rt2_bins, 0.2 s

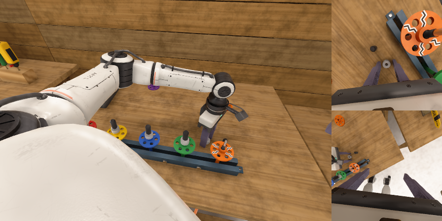R 503 -70 293, 0 0 -100, 0 -100 0, 128. L 500 243 12, 0 0 -100, -99 -16 0, 44. Base. Head 49 42. Camera 125 63 515, 49 56 -67, 75 -66 0

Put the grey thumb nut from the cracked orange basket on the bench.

0 128 128 128 128 128 128 0 128 128 128 128 128 128 167 128 128 128 128 128
